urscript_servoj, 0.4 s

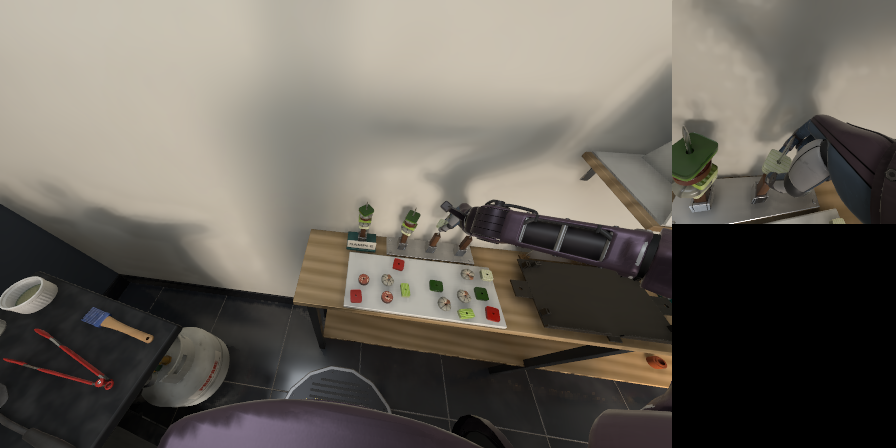R joints 91 57 -119 106 33 -49 117, 553 -237 149, 19 28 -94, 86 -50 3, 15, tips 13 19 104, 13 57 105, 6 38 53, -9 36 47, -18 35 43. Torso joints 772. Base. Head 8 52. Camera 126 7 646, 61 9 -79, 14 -99 0
servoj([1.5862, 0.9917, -2.0731, 1.8453, 0.5688, -0.8499, 2.0349])
rq_move(206)
set_thumb([0.013, 0.019, 0.104])
set_index([0.013, 0.057, 0.105])
set_middle([0.006, 0.038, 0.053])
set_ring([-0.009, 0.036, 0.047])
set_little([-0.018, 0.035, 0.043])
set_torso([0.772])
set_base([0.000, 0.000, 0.0000])
set_head([0.1399, 0.9062])

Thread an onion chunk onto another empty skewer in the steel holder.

servoj([1.4640, 0.9578, -2.0509, 1.7718, 0.4574, -0.8081, 2.1077])
rq_move(254)
set_thumb([0.014, 0.027, 0.102])
set_index([0.014, 0.049, 0.103])
set_ring([-0.009, 0.036, 0.046])
set_base([0.000, 0.000, -0.0001])
